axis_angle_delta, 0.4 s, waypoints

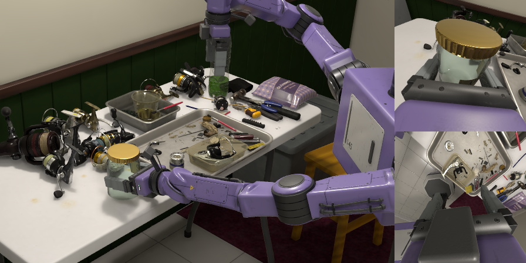R 407 -405 308, 0 0 -100, 5 -100 0, 94. L 676 -244 62, 67 -70 -24, -72 -70 0, 88. Camera 749 1263 998, -16 -87 -47, -99 15 4

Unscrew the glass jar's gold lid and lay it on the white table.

right position: 1.9 11.5 0.7; rotation: 0.02 0.00 1.00 12.3
left position: -2.3 3.2 6.4; rotation: 0.00 -0.03 -1.00 3.6; gripper: 7.8
